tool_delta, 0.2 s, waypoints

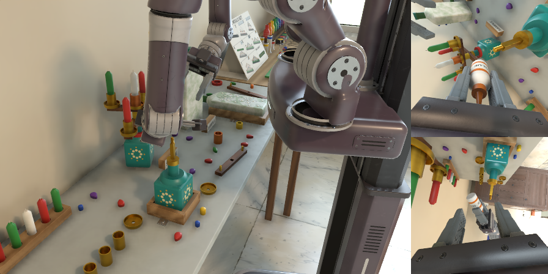R -40 378 939, -40 53 -75, 91 30 -27, 55. L -117 412 783, -20 53 82, -23 79 -57, 35. Base. Camera 659, 1 49 87, 100 -2 0

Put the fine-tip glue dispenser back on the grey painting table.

R505495500516542484500 L465537509457483518492 B500500500
